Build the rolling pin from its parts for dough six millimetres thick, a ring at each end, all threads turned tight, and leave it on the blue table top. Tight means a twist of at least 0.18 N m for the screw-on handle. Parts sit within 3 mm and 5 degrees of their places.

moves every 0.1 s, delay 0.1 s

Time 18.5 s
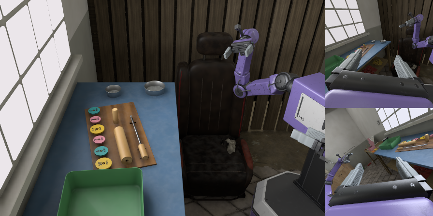C535 R587663596452507412419535547094e619743652 L614664455438507578575536556094e726688425

hold
R500498500 L500498500
R500493500e500493500 L500493500e500493500
R500486500e500486500 L500486500e500486500
R500478500e500478500 L500478500e500478500
R501472500e499472501 L500472500e499474500
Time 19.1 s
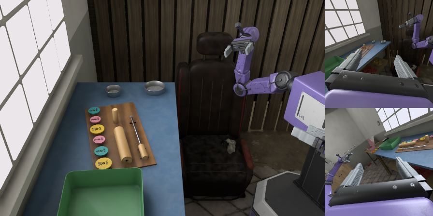C535 R587660596452507412419535547094e619741653 L614661455438507579575536556094e726686425

R500469500e498469502 L500469500e499471500
R500470500e498470502 L500470500e499472500
R500474500e500474501 L500474500e500475500
R500476500e500476500 L500476500e500476500
R500476500e500476500 L500476500e500476500
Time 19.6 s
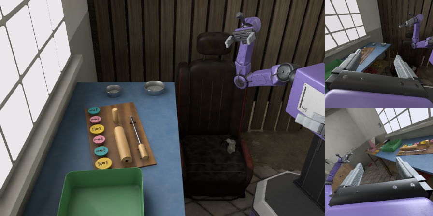C535 R587647596452507412419535547094e619728653 L614648455438507578575536556094e726674425

R500477500e500477499 L500477500e501477500
R500475500e500476500 L500476500e500476500
R500476500e500476499 L500476500e501476500
R500476500e500476500 L500475500e501475500
R500476500e500476500 L500476500e500476500
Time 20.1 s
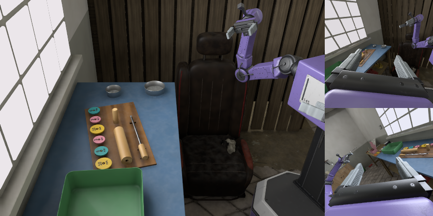C535 R587637596452507412419535547094e619717653 L614637455438507578575536556094e726663425

R500477500e500477500 L500477500e500477500
R500478500e501479499 L500479500e501478500
R500484500e503484496 L500484500e502480499
R500491500
hold
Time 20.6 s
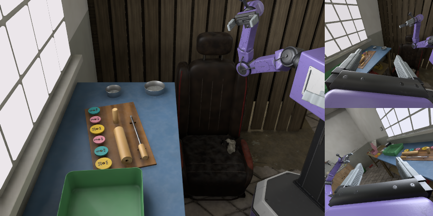C535 R587627596452507412419535547094e619708653 L614628455438507578575536556094e726653425

hold
L500499500
hold
hold
hold
B500500507
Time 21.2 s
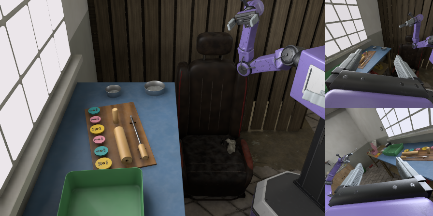C535 R587627596452507412419535547094e619707652 L614628455438507578575536556094e726652425

B500500519
L501499499 B500500536
R501499499 B501500551
R501499498 B501500564
L501500498 B501500572
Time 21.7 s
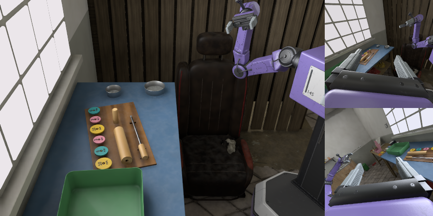C535 R584627584462506408414535538094e612707645 L626628446430507572569536563094e737652428

B500501577
B500501578
B499501575
R500500500 B499501570
B498500562
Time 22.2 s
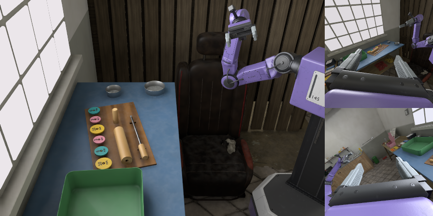C535 R581627550488507401407535514094e591707618 L658628429414507550549536579094e770652441

B498500551
B499500538
L499500501 B500500524
R499500501 B501500508
R499500502 L497500500 B506500494
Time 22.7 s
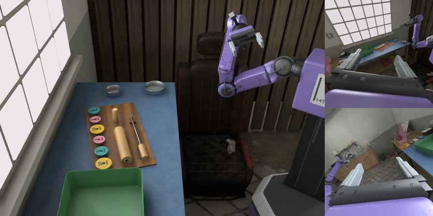C535 R583627533502507400406535500094e583707599 L678628424407507537537536586094e789652455

B515500481
B524499470
L496502497 B533499459
R497501498 L496502498 B541498450
B549498442
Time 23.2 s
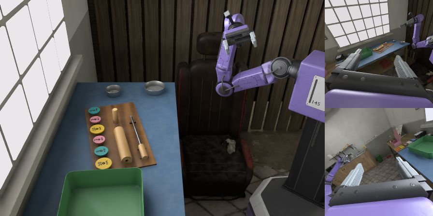C535 R575627536493506400407535509094e581707600 L659628419411507545545536582094e776651441

B555497433
R498501501 B560496427
B564495421
L498500501 B567495419
B569495418
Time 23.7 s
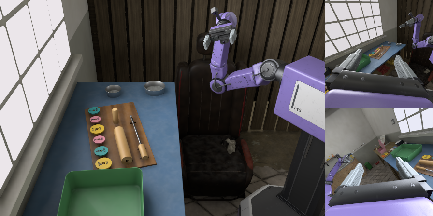C535 R554627547468507405412535532094e576707607 L604628412426507566564536568094e726651406

B570495418
B569494418
B567495420
L500499502 B563495425
B558496432
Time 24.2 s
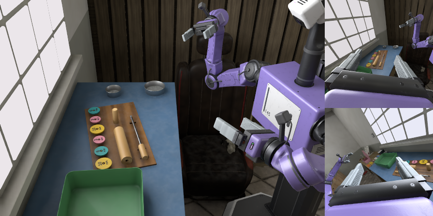C535 R532627565442507419425535556094e571707616 L541628421448507585581536546094e656651379

B552496438
B546497448
R502499500 L502499500 B538498456
B529498467
R502499499 L503499499 B520499476
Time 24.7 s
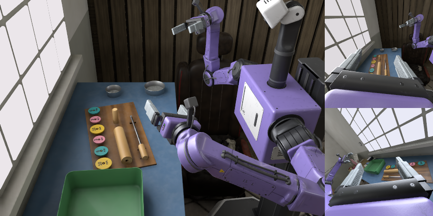C535 R521627581427507432438535570094e569707623 L501628439467507594589536529094e602651374

B511499488
R502499499 L504499498
hold
hold
hold
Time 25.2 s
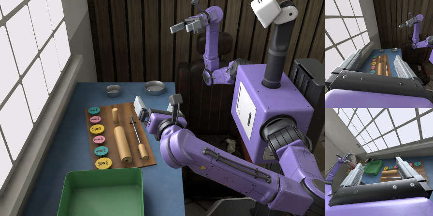C535 R520627583425507434440535572094e569707625 L496628441469507595589536526094e591652374

hold
R499500500
hold
hold
R493508500501501499474 L499507505499500499460 B500500500
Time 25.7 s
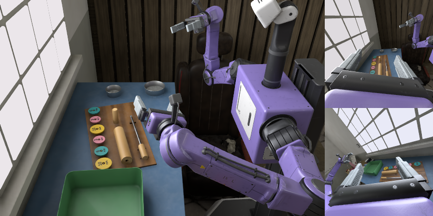C535 R520627583425507434440535572094e569707625 L496628441469507595590536526094e591652374

R483516499503502499500 L498515510497499497460
R471528498505502498500 L496525517495499496471
R463535498506503497500 L495532521494499495500
R456542498507504496500 L494539526492499493500
R452546498508505496500 L494545529491498492500
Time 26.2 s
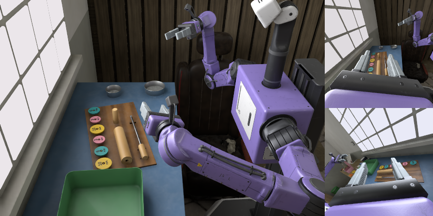C535 R509637583423512437443532576068e571711623 L494637447469514594591533525051e590651375

R450548498508505496500 L494547531491498492500
R450548498508505496500 L494549532491498492500
R450548498508505496500 L494549532491498491500
R450548498509505496500e513490511 L493548531490498491500
R452546499509505496500e530460535 L494546529491498492500
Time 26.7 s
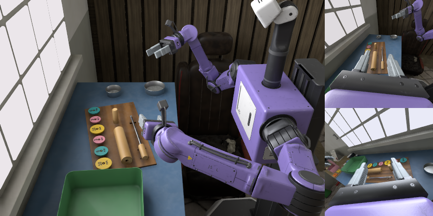C535 R487658581420524445451525583068e575715620 L492658461469531590594524524051e585647377

R455544500508505496500e537430550 L495543528491498493500
R456543499507505496500e526410548 L496542528492498493500
R454544498507505496500e506405534 L495544529491498492500
R451546497508505496500 L494547530491498492500
R449548497508505496500 L493549530491498492500e468486524
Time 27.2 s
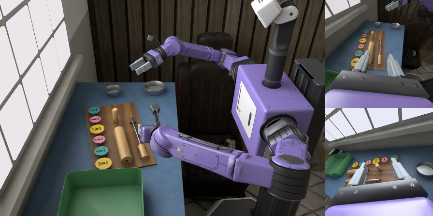C535 R466678581418536455458517589068e585687637 L489678475472546584596516524051e575640383

R449548498508505496500e455430493 L494548531491498492500e466488527
R450547497508504496500e447450484 L494547531490498492500e465489531
R450547496508504496500e443470478 L494546531490498492500
R450547496508504497500 L494546530491498492500
R452545497508505497500 L495543527492498492500
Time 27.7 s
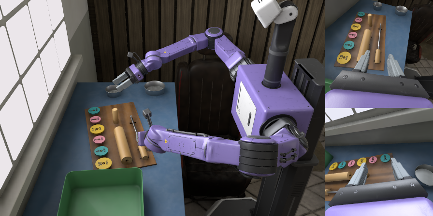C535 R444699580418546466465508593068e566658634 L486699488477561575597507525051e560635395

R456540497507504497500 L496538524493498493500
R464532497506504497500 L497529519494498495500
R473523497504503498500 L498522514495499497500
R483513499503502499500 L499513508497499498500
R492505499 L500506504
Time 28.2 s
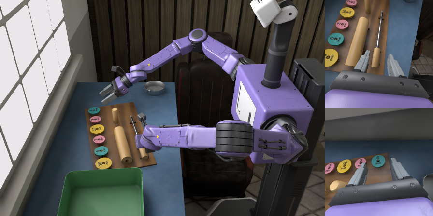C535 R427715578419553474470501595068e546656622 L484714498481570569596500526051e548633409

hold
hold
hold
hold
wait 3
R508493506500500502500e509497507
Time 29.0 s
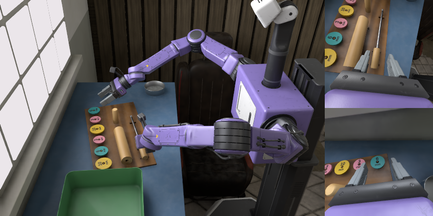C535 R426716578419553475471500596068e544656620 L484715498481571568596500527051e547633411

R517485512499500503500e521499517
R528475521498500505500e536501527
R535468526498500506500
R541464530498500507500
R544462530498500507500
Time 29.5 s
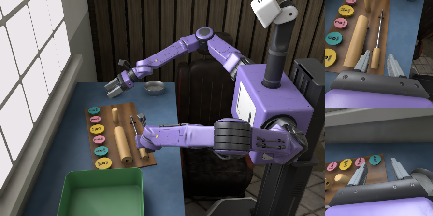C535 R436707586416548475471500596068e554656628 L484715498481571568596500527051e547634411

R545461530497500507500
R545460530497499507500
R545461530497499507500e560554510
R543463529498499507500e553550502
R538468526499500506500e542539497
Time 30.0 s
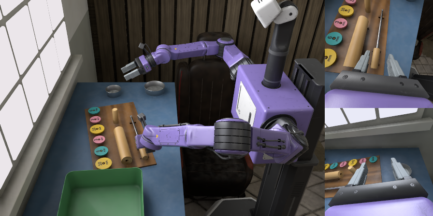C535 R456689600411537473471501596068e582673639 L484715498481571568596500527051e547634411

R530473521499500505500e531530495
R518483512499500504500e518517496
R508492506e508507498
Re502500500
hold
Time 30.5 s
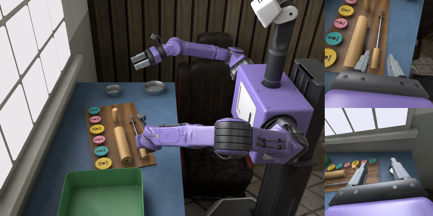C535 R466681607409531473471500596068e595685638 L484715498481571568596500527051e547633411

R500500500
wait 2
R500500500501500500500
R500498501504499500500
R500495503508499501500
R499492505512499502500e497501500
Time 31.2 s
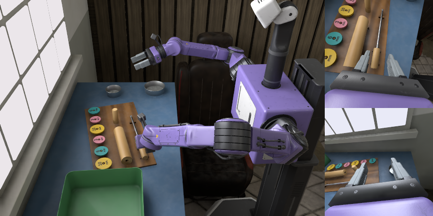C535 R466681607409531473471499596068e596685638 L484715498481571568596500527051e547634411

R499489509517499503500e496501500
R498483515521499503500e494503500
R498476524523501504500e494502500
R497469535520505505500e492504499
R498463547515509506500e493504499
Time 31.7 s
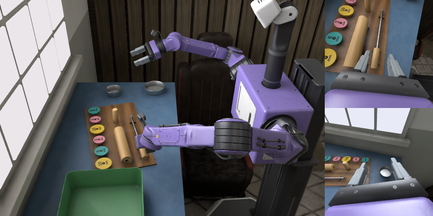C535 R465675612408533480471473592068e593685638 L484715498481571568596500527051e547634411

R501459557510512506500e491507498
R505455565506513506500e490508498
R510454570504515506500e488508498
R515455574502516506500e487507498
R521457576500517506500e485508497
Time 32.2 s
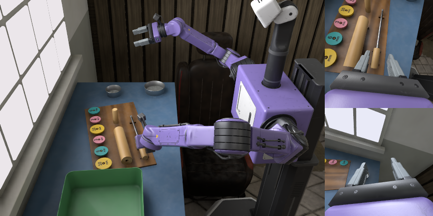C535 R466657637404527501489456589068e589688637 L484715498481571568596500527051e547633411

R527460578497517505500e482508496
R532466578495516504500e481506496
R535473576492515504500e480504496
R537481573490514503500e479502496
R538488567487512503500e477502495
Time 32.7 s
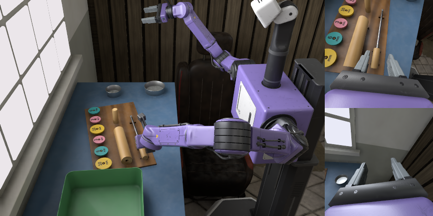C535 R478640672405521523514460591068e582691636 L484715498481571568596500527051e547633411

R536496561485510503500e474499495
R533504553482506503500e474497494
R527510545479503505500e473494494
R518515536473499510500e471494492
R507520530466500516500e468497489
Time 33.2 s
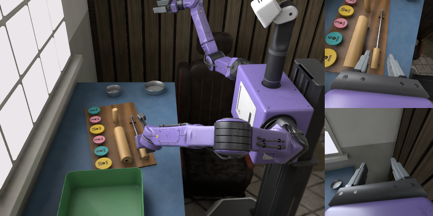C535 R493639698407523529526484595068e571690634 L484715498481571568596500527051e547633411

R495526527457503522500e461500483
R483533526450509525500e452502475
R470538521445513524500e446499468
R462538514447514520500e445490465
R459533507454513513500e451480466
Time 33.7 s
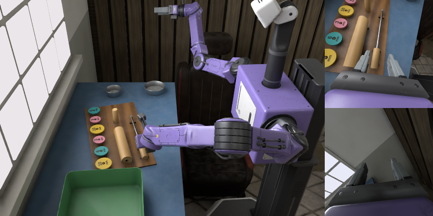C535 R490651711404509525526553581068e553689625 L484715498481571568596500527051e547633411

R462526502464511506500e459470470
R465519497472508500500e468463475
R466512492479505497500e475459478
R465505485483503496500e480459481 L500500500e500501499
R464497479486501495500e485459482 Le500501499
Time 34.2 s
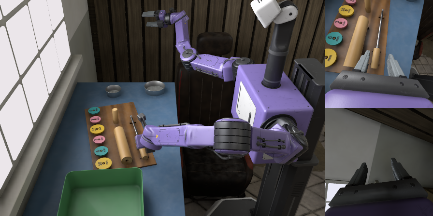C535 R474662711407515532527589537068e536676613 L484715498481571568596500527051e547633411

R465489474489499495500e488458483
R468482472492497495500e493460484
R471477470494496496500e496461486
R475474472496496496500e500464487
R479472473498496496500e502466488
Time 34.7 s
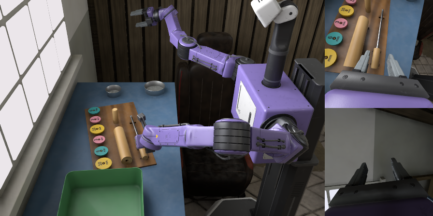C535 R458657700407527527533592523068e531658606 L484715498481571568596500527051e547634411

R483471475499497497500e502471489
R487473478500497497500e503475490
R490476481e502479492
R492479485501498499500e503483494
R495484489501498499500e503487496
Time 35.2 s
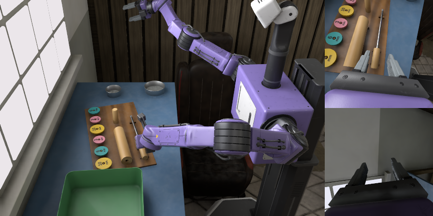C535 R451645689407531521536590523068e532645601 L484715498481571568596500527051e547634411

R497489493
R499494496
hold
hold
R499500499499500501500
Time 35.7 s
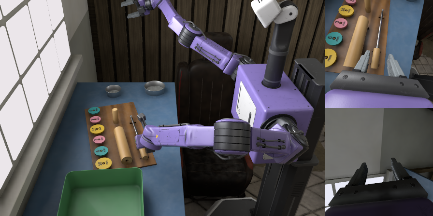C535 R449641686407532520536590524068e533641600 L484715498481571568596500527051e547634411

R494502496495499505500
R488504491489497510500
R480505484482495517500
R475505480475493522500
R473503477470493527500
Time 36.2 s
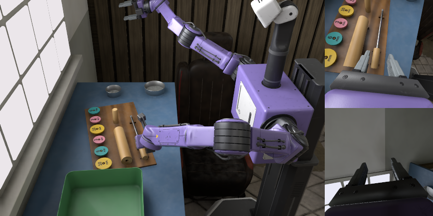C535 R445642682403521512522597511068e532642600 L484715498481571568596500527051e547634411

R474500477467493529500
R477497479465494530500
R480496481464494530500
R484495485463495530500
R488495488462495529500
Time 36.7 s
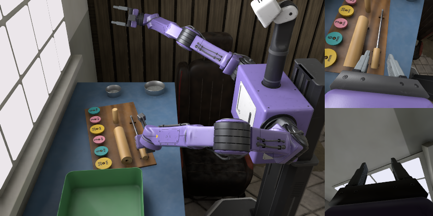C535 R434642673402480502480590460068e531645600 L484715498481571568596500527051e547634411

R491496492461496529500
R493498494461496528500
R494501496460497527500
R495504498460497526500
R496508499459498525500
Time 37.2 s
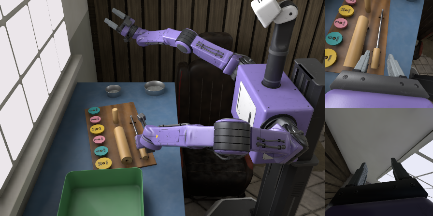C535 R430641670419446521455535418068e530648599 L484715498481571568596500527051e547634411

R497512499458498525500
R497516497458498524500
R496520496458498523500
R495524493458498522500
R493527490457498522500
